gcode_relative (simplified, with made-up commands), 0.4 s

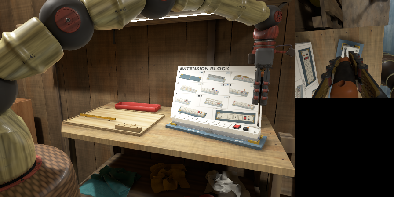R 757 -374 964, 0 0 -100, -96 -28 0, 26. Base. Camera -48 -530 1130, 74 64 -21, 65 -76 -2

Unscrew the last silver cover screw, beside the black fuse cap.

G91 G1 X-2.8 Y-0.7 Z1.7 A0.1 B0.2 C-30.6 S0.0
